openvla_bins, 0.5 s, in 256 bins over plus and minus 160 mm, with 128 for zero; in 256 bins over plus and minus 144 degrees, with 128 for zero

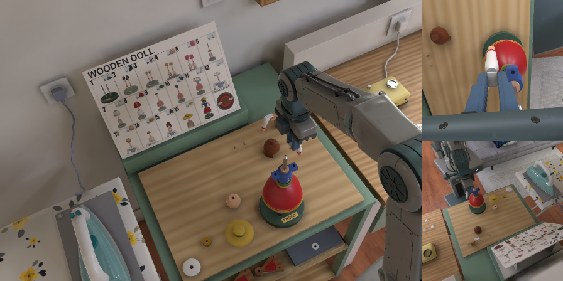R 206 4 1079, 10 57 82, 42 72 -55, 13. Camera 1201, -10 -56 -82

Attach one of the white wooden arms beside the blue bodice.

128 132 131 128 128 128 20
